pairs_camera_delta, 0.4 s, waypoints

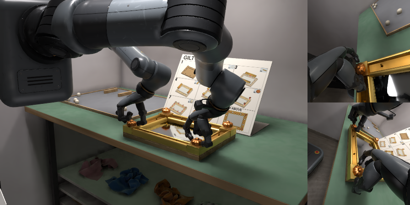R 136 124 920, -1 97 25, -40 -23 89, 25, tips 17 18 108, 27 74 108, 6 43 72, -13 40 63. L -82 80 1081, -1 97 25, 94 10 -32, 26, tips 17 -17 108, 27 -75 109, 6 -44 74, -13 -40 66. Base. Camera 393, 1 -97 -25

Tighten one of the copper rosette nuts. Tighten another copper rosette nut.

R: position x=-4 y=-3 z=+2 rotation rx=+0.1 ry=-45.1 rz=-11.3 grip=+1 thumb thumb_x=+0 thumb_y=+0 thumb_z=+0 index index_x=+0 index_y=+1 index_z=+1 middle middle_x=+0 middle_y=+0 middle_z=+3 ring ring_x=+0 ring_y=+0 ring_z=+3 | L: position x=+3 y=-1 z=+0 rotation rx=+0.1 ry=-44.5 rz=-11.4 grip=+1 thumb thumb_x=+0 thumb_y=+0 thumb_z=+1 index index_x=+0 index_y=+0 index_z=+0 middle middle_x=+0 middle_y=+0 middle_z=+1 ring ring_x=+0 ring_y=+0 ring_z=+1
